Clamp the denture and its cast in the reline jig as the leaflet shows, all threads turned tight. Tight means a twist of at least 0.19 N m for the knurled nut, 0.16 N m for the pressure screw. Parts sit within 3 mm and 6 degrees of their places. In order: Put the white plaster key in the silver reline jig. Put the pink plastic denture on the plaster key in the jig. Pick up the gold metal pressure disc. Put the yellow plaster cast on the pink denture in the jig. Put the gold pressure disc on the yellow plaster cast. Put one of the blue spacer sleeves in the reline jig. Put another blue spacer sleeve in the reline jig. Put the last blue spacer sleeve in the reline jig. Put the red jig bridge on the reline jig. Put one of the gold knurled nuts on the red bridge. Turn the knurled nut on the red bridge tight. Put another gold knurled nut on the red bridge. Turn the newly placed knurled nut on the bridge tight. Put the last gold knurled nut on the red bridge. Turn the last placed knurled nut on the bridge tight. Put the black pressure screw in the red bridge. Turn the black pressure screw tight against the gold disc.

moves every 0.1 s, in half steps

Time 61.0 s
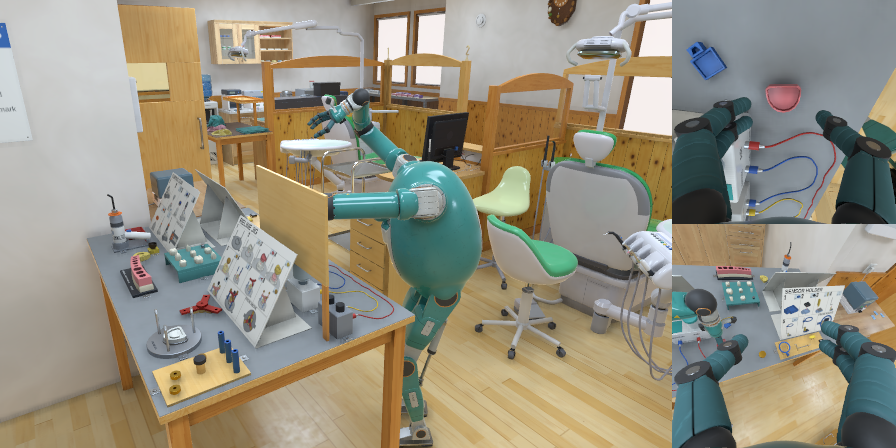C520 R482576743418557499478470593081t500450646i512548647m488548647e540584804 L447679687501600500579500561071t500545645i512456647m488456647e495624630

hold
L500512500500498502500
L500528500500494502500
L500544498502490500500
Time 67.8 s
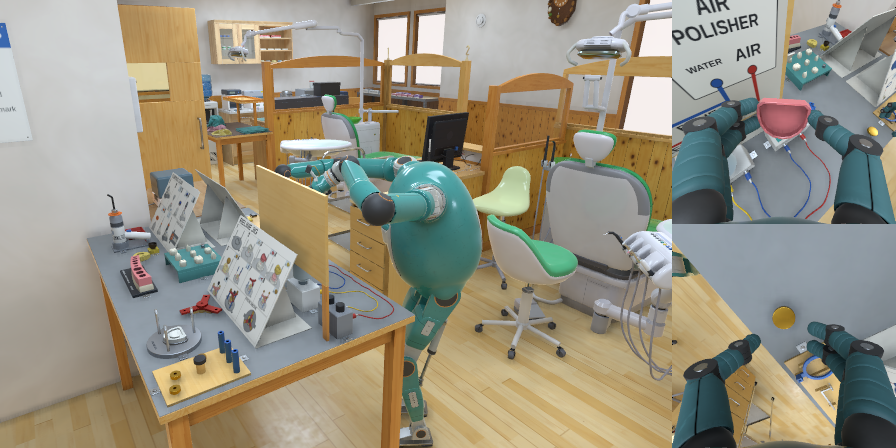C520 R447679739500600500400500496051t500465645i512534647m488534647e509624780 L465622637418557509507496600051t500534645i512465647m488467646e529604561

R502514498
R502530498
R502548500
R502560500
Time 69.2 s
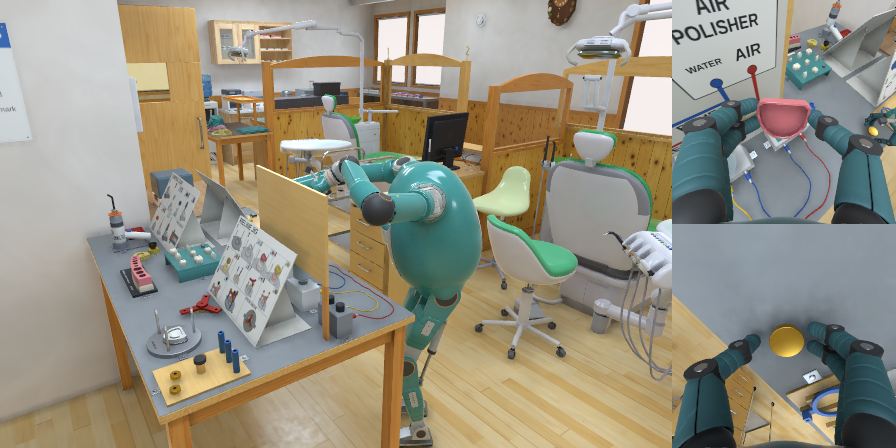C520 R448698739500600500400500496051t500465645i512534647m488534647e510634779 L465622637418557509507496600051t500534645i512465647m488467646e529604561

R499500504
hold
hold
hold
Rt500508500i500491499m500491499
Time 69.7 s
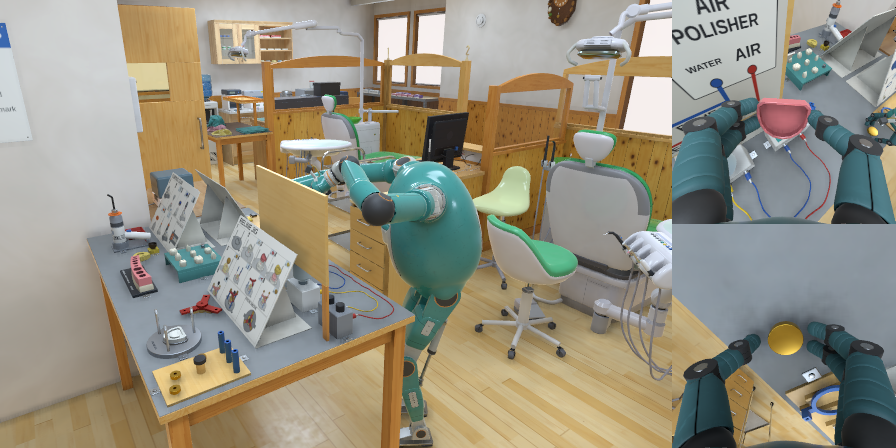C520 R447698739499600500400499497051t500465645i512534647m488534647e510634780 L465622637418557509507496600051t500534645i512465647m488467646e529604561

Rt500512500i500487499m500487499
Ri500487500m500487500
Rt500508500i500494500m500494500
Rt500501499i500500499m500499499
R500502500t500506498i500497498m500496498
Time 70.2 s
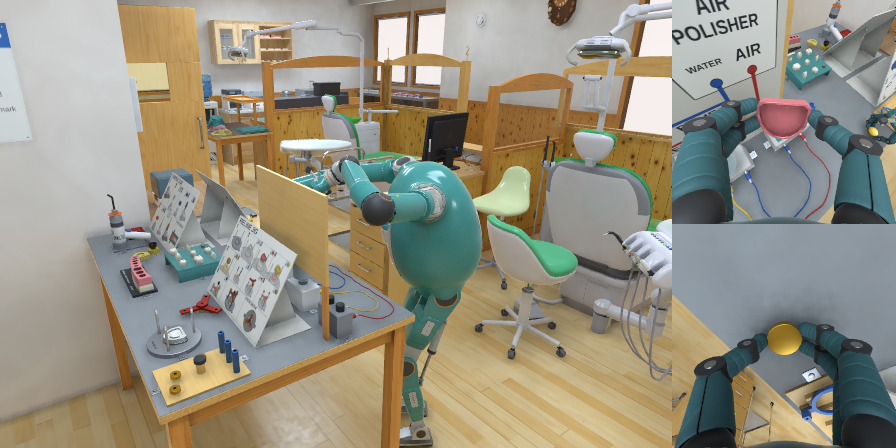C520 R447698739499600500400499496033t500474646i512524647m488524647e510634780 L465622637418557509507496600051t500534645i512465647m488467646e529604561

Rt500510496i500493497m500493497
hold
R500490500t500511497i500491498m500491498 L502496500
R500474500 L502490500
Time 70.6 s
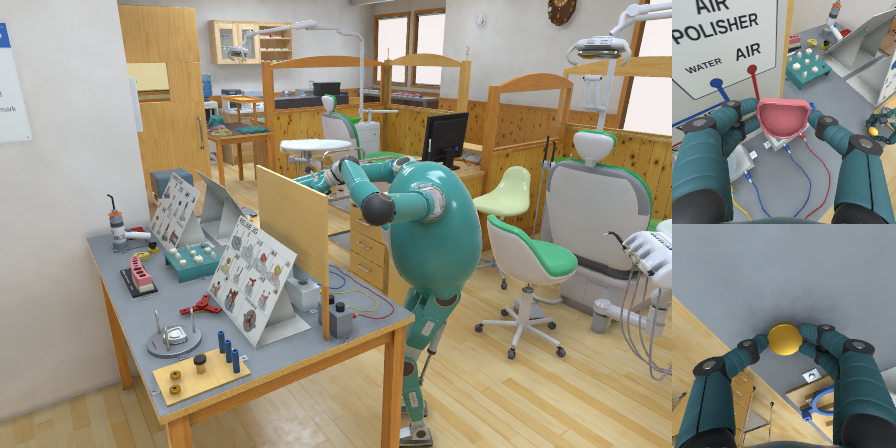C520 R448698739500600500400500496031t500475645i512523646m488524646e510634780 L465622637418557509507496600051t500534645i512465647m488467646e529603561

R500450500 L504482499
R504428501498500502500i500492498e502460512 L508476499
R506410501499502504500e506450519 L510470498
R511398502499506508500e508450523 L510464500
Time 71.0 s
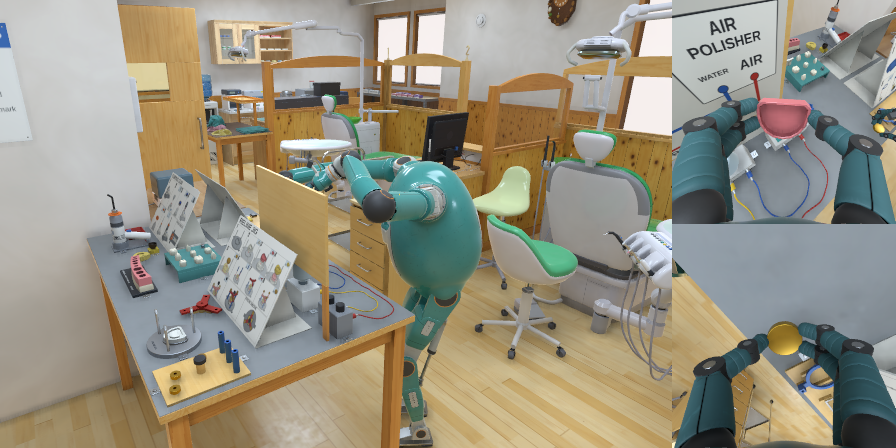C520 R448683739497600500400497497031t500475645i512523646m488523646e510626782 L466616637418557509507495600051t500534645i512465647m488467646e530601561

R519398503500508510500e515454528 L510464500
R523394504499510516500e520450533 L510460500
R527398503497512519500e525452536 L510462498
R531400502496514521500 L510464498
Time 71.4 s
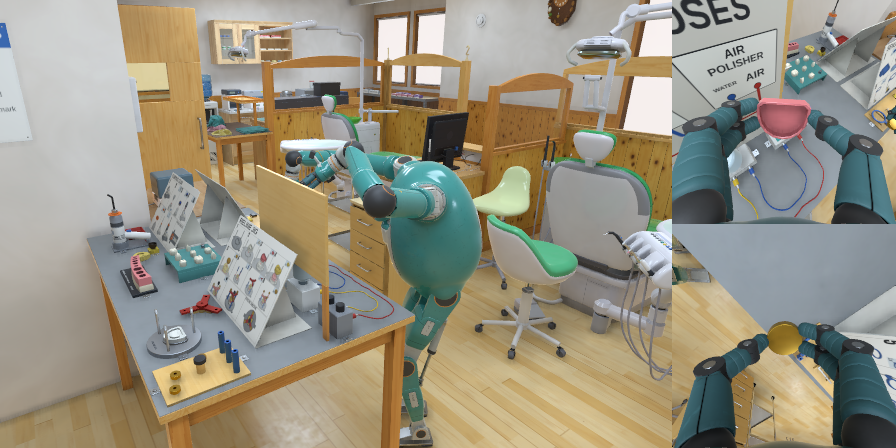C520 R452661740486599500401486504031t500475645i512523646m488523646e515616789 L468608637419557509508495600051t500534645i512465647m488467646e530598562

R535398504496516525500 L510460498
R540400505495518525500 L510462500
R540402505493516526500 L510462500
R538402505493516528500 L510462500
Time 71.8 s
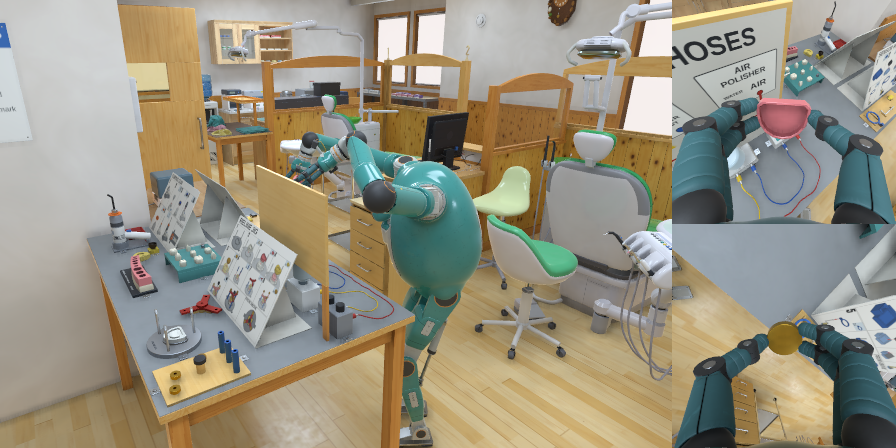C520 R460639741467594499407467517031t500475645i512523646m488523646e522607797 L471600637419557509508495600051t500534645i512465647m488467646e530595563

R537402503493516528500 L510462500502500500500
R539402503491516526500e537456522 L508462499
R540402505491516526500 L510462498
R538402505489514528500 L510462500
